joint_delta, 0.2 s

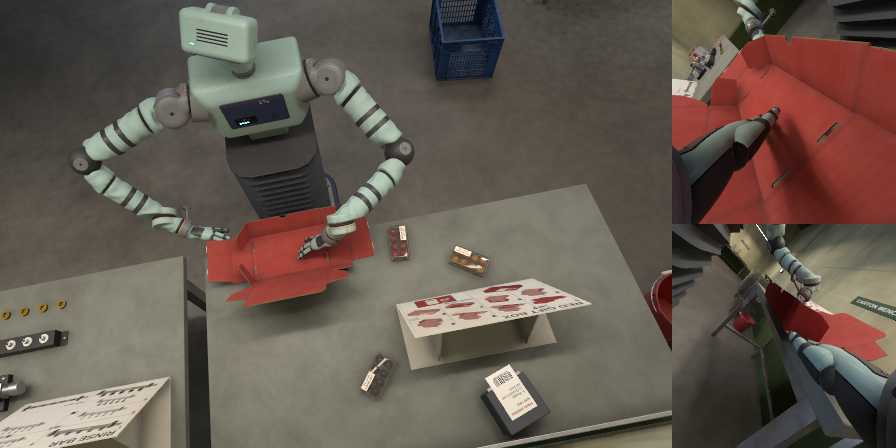R joints 38 83 -84 115 38 19 5, 344 -238 764, 20 34 -92, 45 80 39, 24, tips 46 87 63, 22 121 81, 3 128 86. L joints 52 45 -51 97 101 -80 -15, 462 119 806, 0 16 -99, -4 99 16, 25, tips 47 -87 62, 23 -120 81, 4 -129 85. Torso joints 232. Base. Camera 1011 179 2096, -44 -1 -90, 17 98 -9

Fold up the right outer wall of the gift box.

R666533373549450446653501t500500500i500500500m500501499 L511494483489494482516485t501500500i500500500m500518515 B500500500
